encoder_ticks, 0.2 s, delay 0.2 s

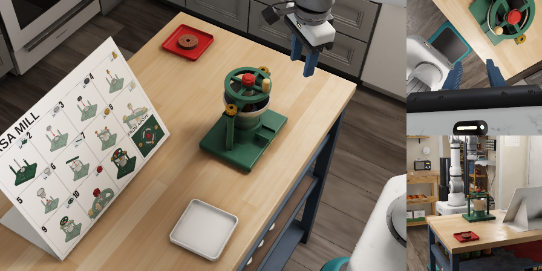R joints 2 -8 106 0 82 124, 414 -9 316, 0 0 -100, 81 -58 0, 43. Torso joints 442. Base. Camera 142 834 1116, 33 -55 -77, -86 -52 0
2067,1957,3255,2050,2979,3460,43,442,0,0,2048

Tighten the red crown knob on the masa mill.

done
